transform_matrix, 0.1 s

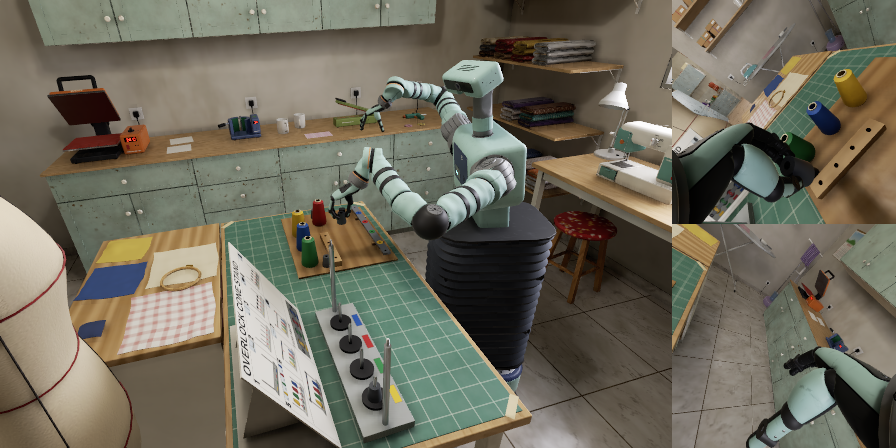R 400 -400 1141, 0 0 -100, 91 -42 0, 81, tips 13 -10 103, 18 89 104, 3 90 105. L 528 213 1034, 0 0 -100, -97 -24 0, 18, tips 13 -23 104, 21 -55 106, 5 -53 105. Base. Camera 488 1316 1607, 5 -88 -48, -100 -3 -4
right matrix: 0.422 0.907 -0.002 0.400 0.907 -0.422 -0.003 -0.400 -0.004 -0.001 -1.000 1.141; gripper: 0.081; thumb: 0.013 -0.010 0.103; index: 0.018 0.089 0.104; middle: 0.003 0.090 0.105
left matrix: 0.241 -0.970 0.004 0.528 -0.970 -0.241 -0.003 0.213 0.004 -0.004 -1.000 1.034; gripper: 0.018; thumb: 0.013 -0.023 0.104; index: 0.021 -0.055 0.106; middle: 0.005 -0.053 0.105
base: 0.000 0.000 0.000

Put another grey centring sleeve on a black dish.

right matrix: 0.422 0.907 -0.002 0.400 0.907 -0.422 -0.004 -0.400 -0.004 0.000 -1.000 1.141
left matrix: 0.254 -0.967 0.004 0.520 -0.967 -0.254 0.005 0.266 -0.003 -0.005 -1.000 1.032; gripper: 0.004; thumb: 0.014 -0.033 0.102; index: 0.019 -0.048 0.104; middle: 0.005 -0.049 0.104
